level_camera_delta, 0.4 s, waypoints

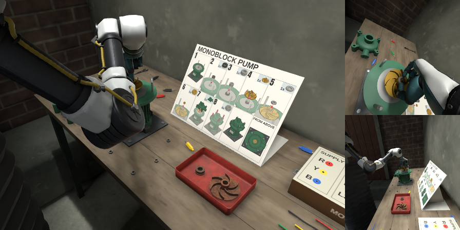R -153 393 795, 1 100 -1, -30 1 95, 10, tips 18 30 106, 18 64 108, 7 44 67, -10 42 58, -22 40 54. Base. Camera 592, -1 57 82, 100 1 0

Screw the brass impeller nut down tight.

R498499502500413502492t499505500i500495500m500499507r500498508l501498506 B500500500
